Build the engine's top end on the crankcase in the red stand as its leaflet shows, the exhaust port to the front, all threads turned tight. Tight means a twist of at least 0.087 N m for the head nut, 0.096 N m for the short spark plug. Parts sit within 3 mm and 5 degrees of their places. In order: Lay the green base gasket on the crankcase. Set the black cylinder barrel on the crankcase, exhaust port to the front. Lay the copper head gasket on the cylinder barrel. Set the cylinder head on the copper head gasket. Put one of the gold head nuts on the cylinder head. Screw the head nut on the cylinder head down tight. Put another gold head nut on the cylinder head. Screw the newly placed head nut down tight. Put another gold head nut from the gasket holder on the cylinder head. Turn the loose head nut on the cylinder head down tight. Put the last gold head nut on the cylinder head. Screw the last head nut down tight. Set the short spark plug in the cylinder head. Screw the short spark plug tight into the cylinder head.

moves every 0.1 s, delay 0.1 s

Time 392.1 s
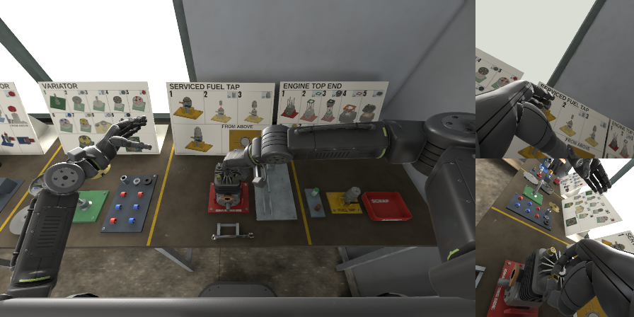C553 R498623325500600500409500541001t515529590i516548592m505538552r492535548l482535543e591561301 L436595343590522538535517408081t513510603i518411604m503411605r489410602l476412586e404614233 E500553

Rt500503498i500497498m500499501r500499501l500499501
Rt500497500i500504500m500499502r500499502l500499502
Rt499496500i501505500m500499503r500499503
Rt496497500i504503500m500500503l501500502
Rt493499500i506500500r500500502
Rt492502500i507497500m500500502l500500502
Rt495503500i504496500r500500502
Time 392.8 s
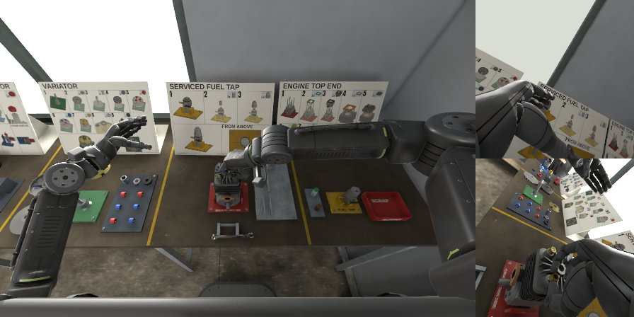C553 R498623325500600500409500541006t510526590i521552592m505537556r492534551l483534546e591562302 L436595343590522538535517408081t513510603i518411604m503411605r489410602l476412586e404614234 E500553

Rt500506499i500494499
Rt505508498i496492497m500500501
Rt507510497i495491496
Rt507506498i496494497
Rl501500501
